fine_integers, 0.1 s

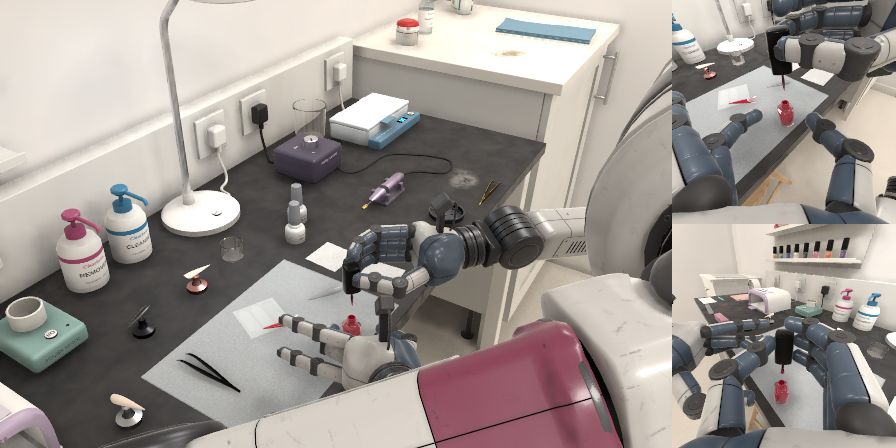R 480 -18 130, 64 76 -3, 76 -64 12, 18, tips 0 -18 144, 23 10 145, 0 18 147, -23 16 146. L 454 24 63, 68 -67 -31, -72 -68 -13, 50, tips 0 35 145, 23 -102 129, 0 -33 146, -23 -102 129. Camera 141 570 638, 46 -71 -54, -84 -54 0
48040,-1839,12992,-17188,-9270,-17559,1821,0,-1784,14445,2303,976,14497,0,1807,14684,-2303,1594,14641,45441,2372,6280,20451,-10055,15790,5000,0,3470,14471,2303,-10248,12890,0,-3300,14649,-2303,-10249,12890

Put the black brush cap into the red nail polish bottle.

48124,-1788,12792,-17190,-9268,-17553,350,0,-832,14124,2303,969,14502,0,810,14318,-2303,1019,14460,45988,1889,5580,20451,-10057,15791,4676,0,3170,14471,2303,-10253,12884,0,-3000,14649,-2303,-10254,12883
